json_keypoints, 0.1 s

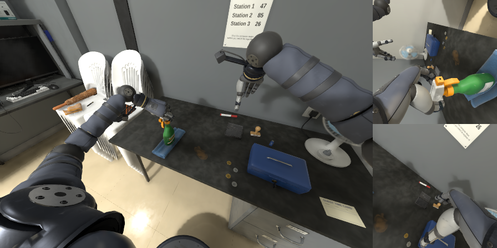R 610 21 380, 0 0 -100, 100 0 0, 96, tips 15 -12 123, 21 106 124, 4 106 125, -13 107 122, -28 104 102. L 573 353 222, 64 -7 -77, 11 99 0, 48, tips 15 -15 125, 24 -78 126, 7 -78 126, -10 -40 66, -22 -39 59. Camera 127 35 637, 69 31 -66, 41 -91 0
{"right": {"points": [610.4, 21.1, 499.8, 552.4, 21.0, 379.8, 668.4, 21.0, 379.7], "thumb": [14.9, -12.0, 123.1], "index": [21.1, 105.6, 124.2], "middle": [3.9, 106.3, 125.3], "ring": [-12.6, 106.7, 121.6], "little": [-28.2, 104.3, 102.2]}, "left": {"points": [495.8, 360.9, 313.6, 576.4, 386.5, 221.9, 568.7, 318.8, 221.6], "thumb": [15.3, -15.3, 124.7], "index": [24.1, -78.3, 125.8], "middle": [6.8, -78.5, 125.7], "ring": [-9.8, -40.2, 65.9], "little": [-21.8, -39.5, 59.3]}}

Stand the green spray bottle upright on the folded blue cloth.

{"right": {"points": [610.3, 21.1, 499.9, 552.2, 21.0, 379.9, 668.2, 21.0, 379.8]}, "left": {"points": [482.2, 362.4, 328.8, 563.6, 395.1, 237.1, 554.4, 313.3, 236.7], "thumb": [15.3, -8.0, 124.7], "index": [24.0, -85.4, 125.8], "middle": [6.8, -85.5, 125.6], "ring": [-9.9, -40.1, 66.1], "little": [-21.6, -39.5, 59.4]}}
